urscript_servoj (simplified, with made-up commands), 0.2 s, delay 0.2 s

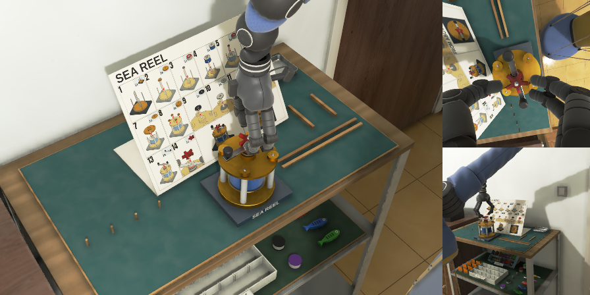R joints 126 24 -118 122 -63 21 31, 620 -49 195, 1 0 -100, -90 44 0, 49, tips 0 -36 162, 15 34 165, -15 35 165. Torso joints 673. Base. Camera 54 594 1039, 49 -49 -72, -70 -72 1
servoj([2.1976, 0.4259, -2.0515, 2.1307, -1.1036, 0.3658, 0.5439])
rq_move(174)
set_thumb([0.000, -0.036, 0.162])
set_index([0.015, 0.034, 0.165])
set_middle([-0.015, 0.035, 0.165])
set_torso([0.673])
set_base([0.000, 0.000, 0.0000])

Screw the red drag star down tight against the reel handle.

servoj([2.1968, 0.4208, -2.0377, 2.1527, -1.1036, 0.3621, 0.5737])
rq_move(134)
set_thumb([0.000, -0.048, 0.177])
set_index([0.015, 0.046, 0.178])
set_middle([-0.015, 0.047, 0.178])
set_base([0.000, 0.000, 0.0002])
